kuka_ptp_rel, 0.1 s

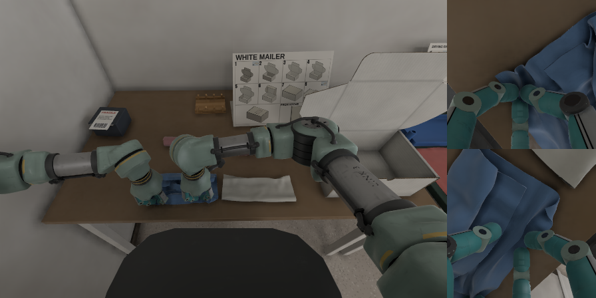R joints 73 1 -98 95 101 -101 -58, 401 82 28, 4 0 -100, -99 -10 -4, 21, tips 0 -32 147, 10 6 147, -10 6 146. L joints 67 50 -94 121 -145 94 52, 394 226 15, 5 0 -100, 99 10 5, 5, tips 0 7 146, 9 -7 146, -10 -7 146. Torso joints 394. Base. Head 0 50. Camera 103 2 624, 64 0 -77, 0 -100 0

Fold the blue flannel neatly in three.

R: PTP_REL {A1 -0.20, A2 -0.11, A3 -0.03, A4 -0.24, A5 0.30, A6 0.11, A7 0.06}
L: GRIP(0.0)
